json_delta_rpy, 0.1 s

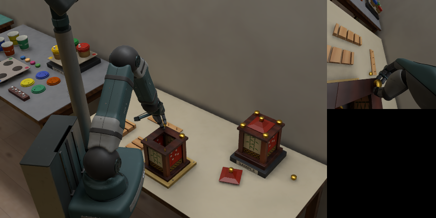R 129 563 187, 24 5 -97, -19 98 0, 19, tips 15 29 124, 23 64 125, 6 63 125. Base. Camera 482 -890 1361, -19 79 -59, 98 18 -7

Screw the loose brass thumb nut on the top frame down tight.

{"arm": {"rotation": {"roll": -0.3, "pitch": 3.7, "yaw": -5.1}, "grip": 0.01, "thumb": {"thumb_x": -0.1, "thumb_y": 2.1, "thumb_z": -1.4}, "index": {"index_x": -0.2, "index_y": -1.3, "index_z": -0.7}, "middle": {"middle_x": 0.0, "middle_y": -1.5, "middle_z": -0.8}}}
